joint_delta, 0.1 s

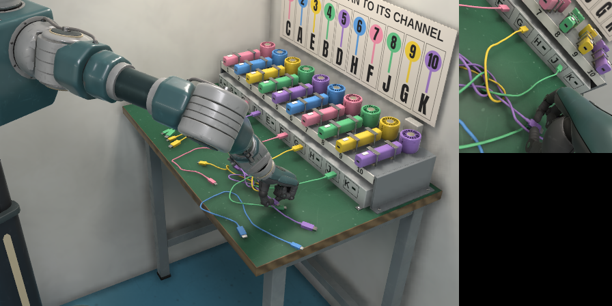R joints 73 83 -117 105 -156 34 -101, 425 -429 18, -6 -6 -100, 97 -24 -4, 1, tips 18 34 107, 19 57 108, 7 45 62, -10 42 56, -22 41 51. Torso joints 758. Base. Camera -484 -1045 892, 64 54 -55, 65 -76 0

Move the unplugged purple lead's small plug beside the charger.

R497515501498497491495499t501509495i501492495m500500500r500500500l501499501 B500500500
